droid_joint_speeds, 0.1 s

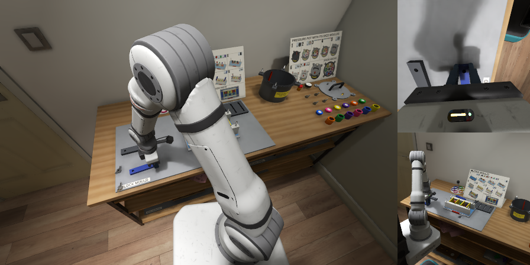R joints -44 29 123 0 29 118, 373 303 24, 0 0 -100, -96 -28 0, 23. Torso joints 452. Base. Camera 0 142 678, 63 -6 -77, -10 -99 0

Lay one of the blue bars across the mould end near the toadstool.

[0.08, -0.19, -0.02, 0.00, 0.21, -0.34, 0.88, 0.000, 0.000, 0.000, 0.00]
